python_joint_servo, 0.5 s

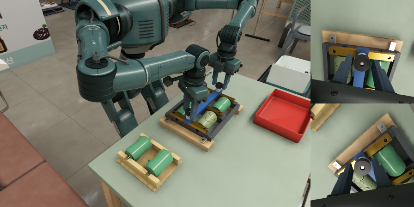R joints 87 39 -95 117 -95 86 -165, 385 -122 108, 0 -1 -100, -89 46 0, 38. L joints 93 35 -101 116 -92 81 165, 383 103 109, 0 0 -100, 100 -9 0, 39. Torso joints 401. Base. Camera 672 -632 600, -52 59 -62, 75 66 -1
right.servo_j([1.523, 0.680, -1.654, 2.036, -1.656, 1.492, -2.879])
right.gripper.move(0.038)
left.servo_j([1.615, 0.613, -1.754, 2.019, -1.607, 1.415, 2.886])
left.gripper.move(0.039)
torso.move(0.401)
base.move(0.000, 0.000, 0.000)

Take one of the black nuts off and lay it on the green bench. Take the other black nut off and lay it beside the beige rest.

right.servo_j([1.498, 0.683, -1.629, 2.033, -1.666, 1.506, -1.872])
right.gripper.move(0.039)
left.servo_j([1.628, 0.611, -1.776, 2.023, -1.607, 1.396, 1.876])
